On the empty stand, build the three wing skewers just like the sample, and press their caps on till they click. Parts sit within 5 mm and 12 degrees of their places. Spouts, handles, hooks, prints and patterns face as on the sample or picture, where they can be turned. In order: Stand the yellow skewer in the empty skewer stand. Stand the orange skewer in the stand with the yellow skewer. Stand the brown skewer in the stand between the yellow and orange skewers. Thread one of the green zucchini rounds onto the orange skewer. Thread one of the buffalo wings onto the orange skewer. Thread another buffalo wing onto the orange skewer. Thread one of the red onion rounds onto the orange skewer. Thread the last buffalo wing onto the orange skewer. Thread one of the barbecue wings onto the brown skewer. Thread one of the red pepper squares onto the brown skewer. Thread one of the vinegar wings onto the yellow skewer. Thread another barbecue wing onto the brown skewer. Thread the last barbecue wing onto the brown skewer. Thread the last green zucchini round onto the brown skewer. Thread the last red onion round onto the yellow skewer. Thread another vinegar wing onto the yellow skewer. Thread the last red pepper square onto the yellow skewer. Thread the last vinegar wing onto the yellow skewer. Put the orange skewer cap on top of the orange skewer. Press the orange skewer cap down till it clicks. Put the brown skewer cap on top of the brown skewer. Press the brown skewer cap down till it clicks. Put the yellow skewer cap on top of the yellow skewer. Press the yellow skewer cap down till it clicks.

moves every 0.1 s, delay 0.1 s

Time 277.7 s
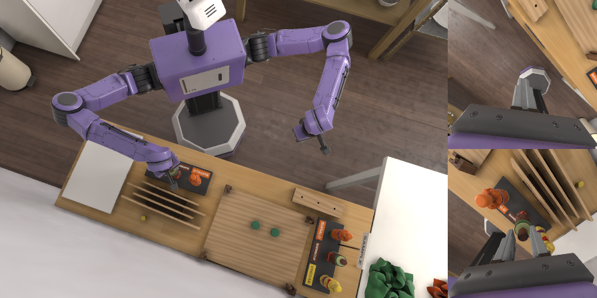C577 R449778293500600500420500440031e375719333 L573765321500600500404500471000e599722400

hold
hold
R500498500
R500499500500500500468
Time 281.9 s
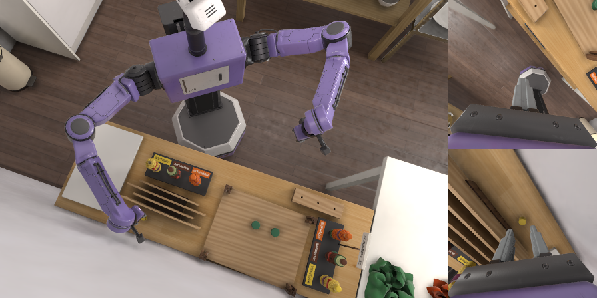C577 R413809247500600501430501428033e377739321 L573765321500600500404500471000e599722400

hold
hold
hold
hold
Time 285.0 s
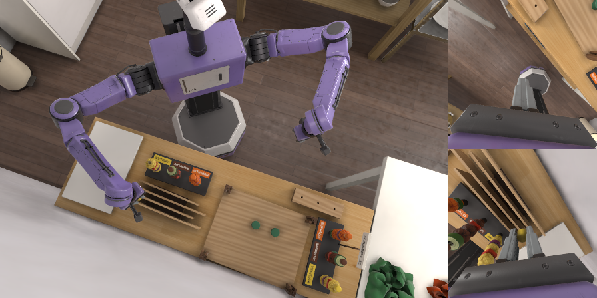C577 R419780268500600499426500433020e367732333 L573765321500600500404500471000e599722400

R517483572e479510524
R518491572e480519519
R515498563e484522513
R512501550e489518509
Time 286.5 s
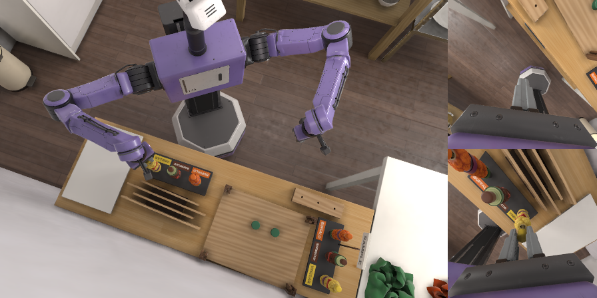C577 R427775301500600500423500436020e357739344 L573765321500600500404500471000e599722400

R500514500
R500513500
R500509500
hold
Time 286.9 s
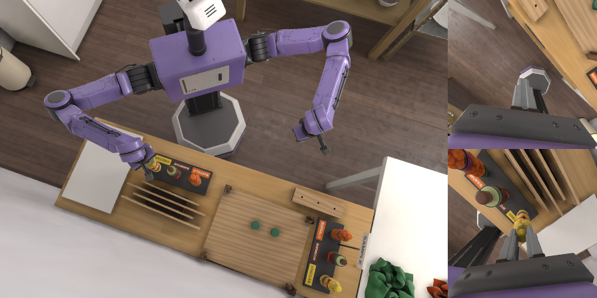C577 R427780301500600500423500436020e356741344 L573765321500600500404500471000e599722400

hold
hold
hold
R499501499500500500500
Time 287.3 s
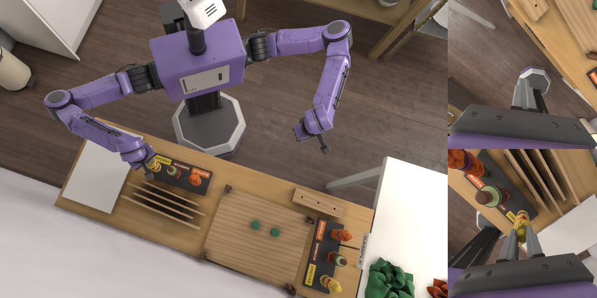C577 R427780301500600499423500436020e356741344 L573765321500600500404500471000e599722400

hold
R500501499
hold
hold
R500500500
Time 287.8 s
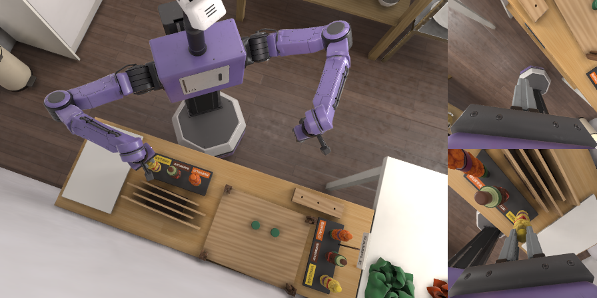C577 R427780301500600499423500436020e356741344 L573765321500600500404500471000e599722400

hold
hold
hold
R500500500500500500512
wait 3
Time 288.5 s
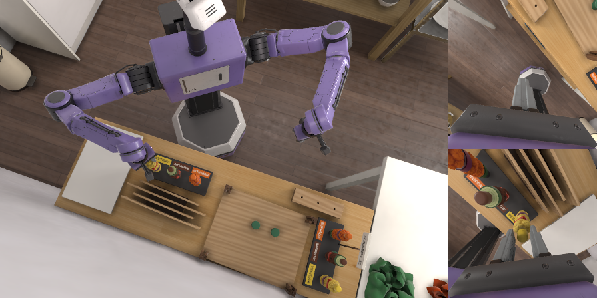C577 R427780301500600499423500436032e356741344 L573765321500600500404500471000e599722400

R500499500
R500494501
R500488501501501500500
R500482501
R500480501
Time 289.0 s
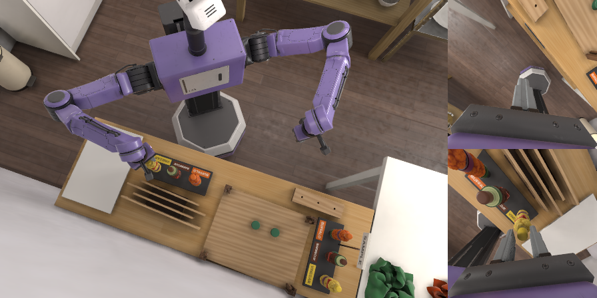C577 R427778301500600500423500436032e356740344 L573765321500600500404500471000e599722400

R500484500
hold
hold
R500499500500500500468
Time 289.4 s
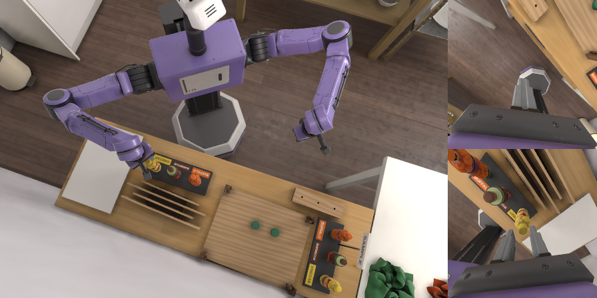C577 R427773301500600500423500436032e357737344 L573765321500600500404500471000e599722400

hold
hold
hold
R500501500
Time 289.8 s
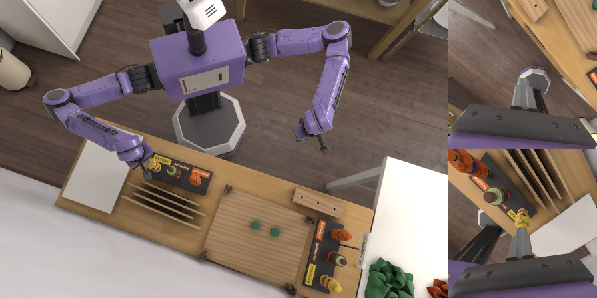C577 R427773301500600500423500436000e357737344 L573765321500600500404500471000e599722400

R500505500
R500509500
R499512500
R499513500
R499513500
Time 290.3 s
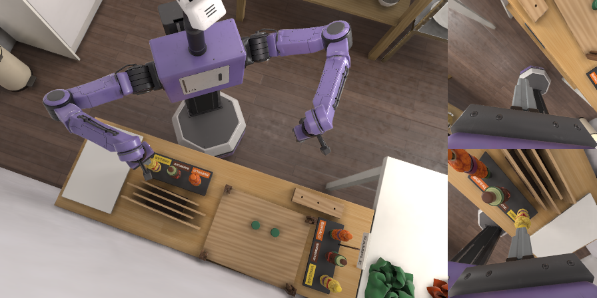C577 R427775301500600500423500436000e357738344 L573765321500600500404500471000e599722400

R498516500
R498516499
hold
hold
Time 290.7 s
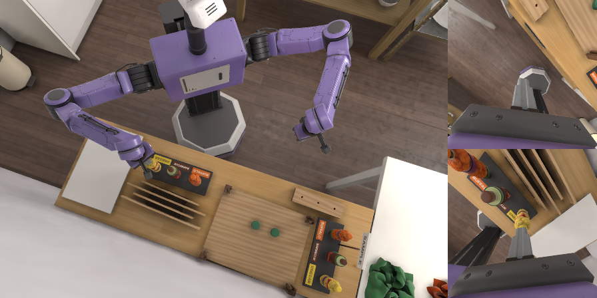C577 R427775301500600499423499436000e356739344 L573765322500600499404499471000e599722400

hold
R499503500 L499500497500500500520
R499491501e502498498 L499500497500500500540
R496479501e501498499
R492470502499500500512e499500501 L499499499500500500530
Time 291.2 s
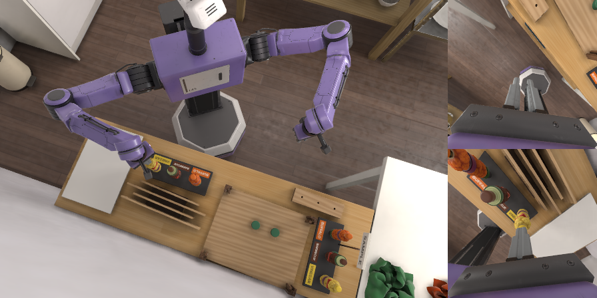C577 R426775301500600500423500436000e357739344 L573765321500600499404499471030e599722400

R487473504495504498500
R482482504490509495521 L500499502500500500500
R474492503486514493500
R466498503484516492513
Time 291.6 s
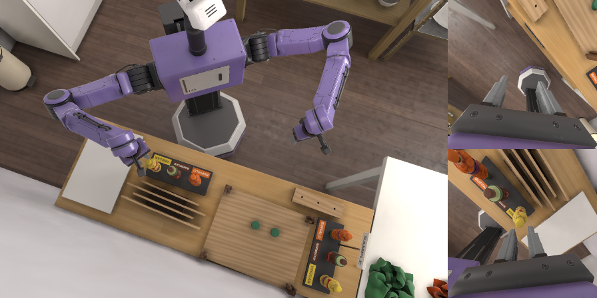C577 R423767302502600496421499439025e355741346 L573765321499600499404499471060e599722400

R462500504483517491500e483561533
R461500506483517491513
R460499506483517492500e492554541
R459499506483517493508e497550542
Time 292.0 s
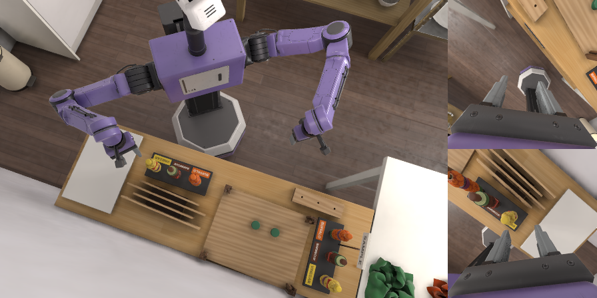C577 R412767303510597477411498454051e349760355 L573765321500600500404500471060e599722400

R463499505485516493500
R468499504487513494500
R479499503492509496500
R489500501
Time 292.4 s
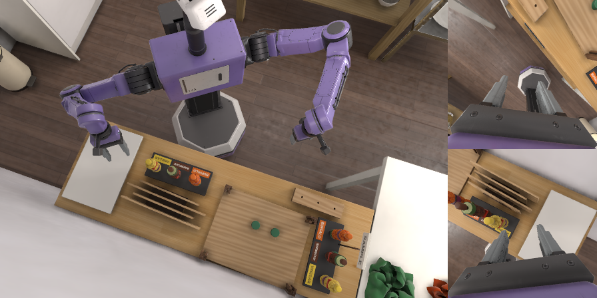C577 R400766305512590458404500471059e349775368 L573765321500600500404500471060e599722400

hold
hold
hold
L500500500
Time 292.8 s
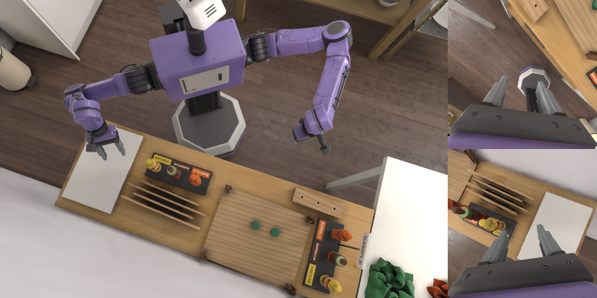C577 R397766305512588455403500475059e350779370 L573765321500600500404500471060e599722400

hold
hold
hold
hold
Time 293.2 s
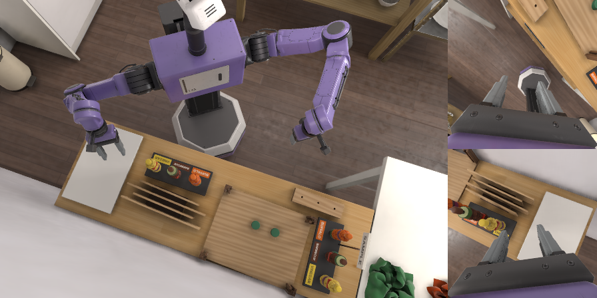C577 R397766305512588455403500475059e349779370 L573765321500600500404500471060e599722400

hold
hold
hold
hold
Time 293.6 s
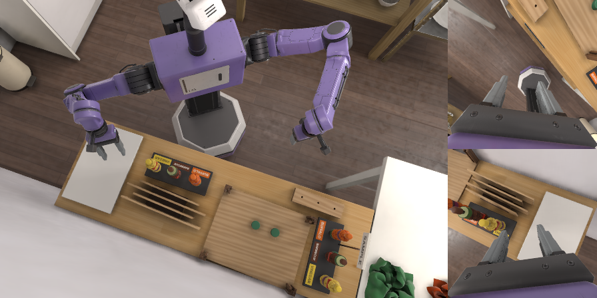C577 R397766305512588455403500475059e349779370 L573765321500600500404500471060e599722400

done
